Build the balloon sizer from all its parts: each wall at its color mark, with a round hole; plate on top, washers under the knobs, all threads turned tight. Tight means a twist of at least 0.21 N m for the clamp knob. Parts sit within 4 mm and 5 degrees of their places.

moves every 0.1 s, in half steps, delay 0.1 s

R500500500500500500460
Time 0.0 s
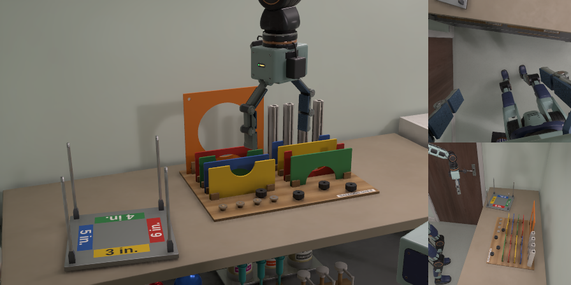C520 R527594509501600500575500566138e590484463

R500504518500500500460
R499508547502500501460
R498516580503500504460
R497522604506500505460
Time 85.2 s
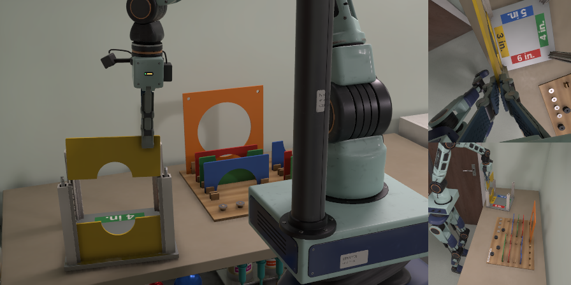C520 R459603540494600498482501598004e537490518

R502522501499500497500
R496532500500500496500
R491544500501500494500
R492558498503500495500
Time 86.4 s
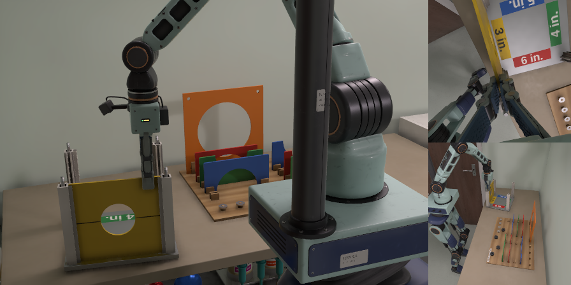C520 R458627539500600499482501598004e525499530

hold
R500500500500500500516
hold
hold
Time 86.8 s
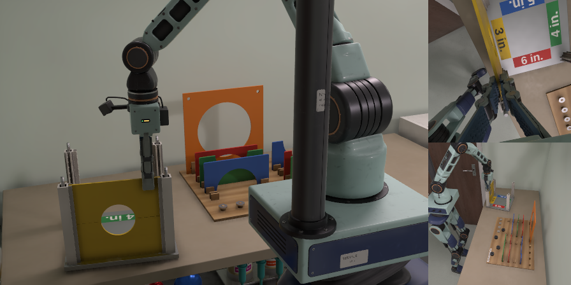C520 R458627539500600499482501598011e525499530

hold
hold
hold
R500476500
R502452501
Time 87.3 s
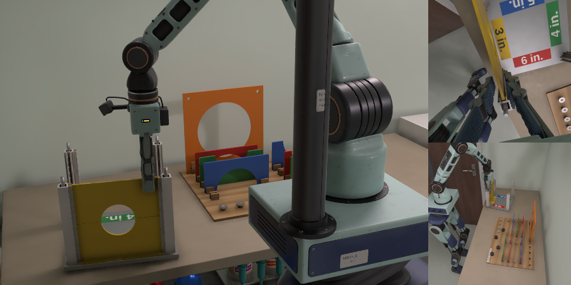C520 R458627539500600499482501598022e525499530

R508434506501504498500
R516430517501508498500
R536434540499520497500
R560444563499534497500
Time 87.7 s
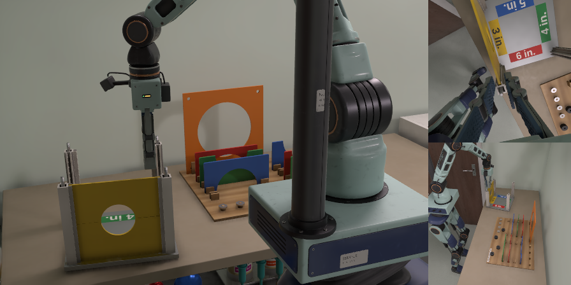C520 R461612542500600500487500599022e531494524

R575464582498546495500
R581482588499554493500
R579496589499558493500
R580502587498562495508
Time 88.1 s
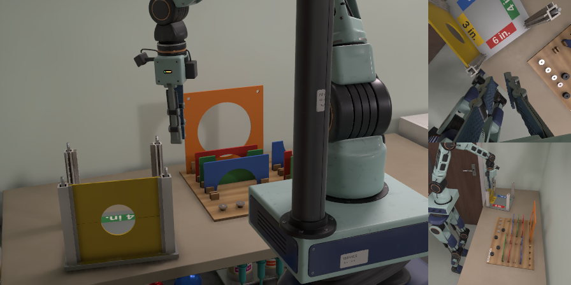C520 R477605560503600499523501597022e539490521

R576508585498562495500
R575514582496562494500
R571518578496564494500
R571520578498564495500
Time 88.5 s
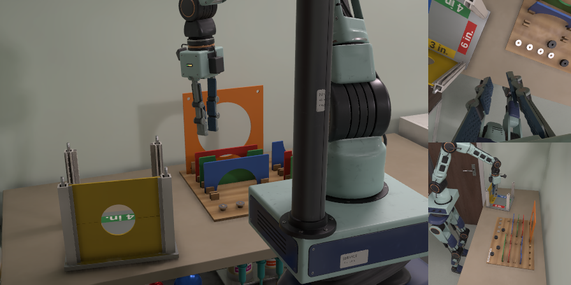C520 R494607578506600494565501576030e543492526

R568520574496562494500e515526546
R568524574496562496500
R568526574495562497500
R564526572496564498500
